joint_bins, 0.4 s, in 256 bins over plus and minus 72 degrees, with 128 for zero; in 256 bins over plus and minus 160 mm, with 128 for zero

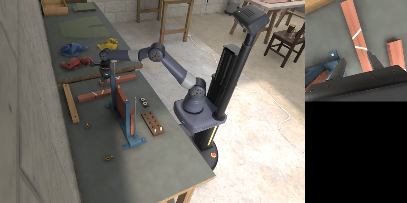R joints 35 58 39 7 76 -36, 609 -352 880, 17 3 -99, -1 -100 -3, 61. Torso joints 400. Base. Camera 841 846 1789, -35 -66 -67, -91 41 7

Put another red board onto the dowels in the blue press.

127 146 107 126 130 127 142 128 128 128 128
